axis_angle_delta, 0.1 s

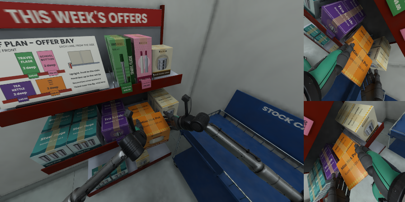R 454 -24 1010, 4 93 -36, 76 -26 -60, 30, tips 55 104 74, 26 144 96, 4 154 101, -18 146 96, -40 123 84. L 438 -2 1010, 63 -70 -33, -43 -67 61, 33, tips 56 -104 74, 27 -147 93, 4 -157 97, -18 -148 93, -41 -126 82. Base. Head 0 36. Camera 101 0 1428, 79 0 -61, 0 -100 0

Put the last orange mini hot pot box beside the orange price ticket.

right position: 1.9 2.1 -0.8; rotation: 0.21 0.21 0.95 4.7; gripper: 1.5; thumb: 0.1 0.0 0.0; index: 0.2 -0.6 0.5; middle: 0.1 -0.3 0.5; ring: 0.0 -0.4 0.4; little: 0.2 -0.7 0.8
left position: 2.3 0.3 -1.0; rotation: -0.78 0.00 0.63 3.2; gripper: 1.8; thumb: -0.1 0.0 0.0; index: -0.1 0.8 1.0; middle: 0.0 0.4 0.3; ring: 0.1 0.4 0.5; little: 0.1 0.2 0.2
base: 0.0 0.0 0.0
